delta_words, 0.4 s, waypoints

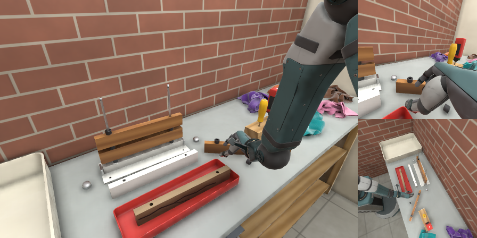R 156 445 576, -52 75 40, 40 -20 89, 23, tips 15 21 124, 16 73 125, 6 43 74. Base. Camera 527, -1 48 88, 100 3 0

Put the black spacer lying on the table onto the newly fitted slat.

R right 94 down 32 near 14 tipaway 1 cw 20 tipleft 17 open 1t500500500i500500500m500500501
